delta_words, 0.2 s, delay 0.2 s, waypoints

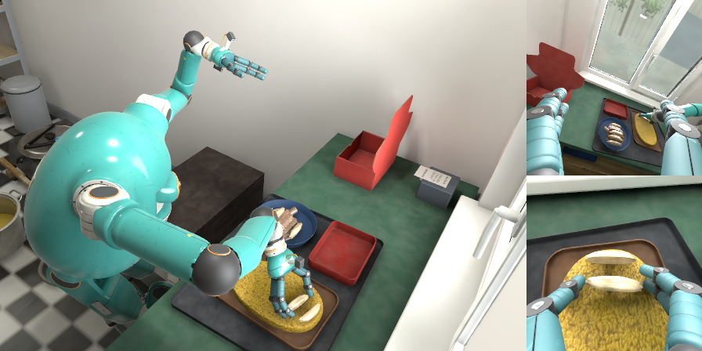R 145 938 671, 43 77 -47, -68 -8 -73, 78, tips 0 -50 145, 12 43 147, -12 49 147. L -3 576 1246, 82 18 -54, -46 -34 -82, 126, tips 0 75 145, 12 -74 147, -12 -74 147. Base. Camera 986, 4 62 79, 100 -6 0

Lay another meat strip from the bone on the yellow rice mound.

R right 0 tipaway 0 open 8t500495500i500505500m500505500 L right 0 tipaway 0 B500500500
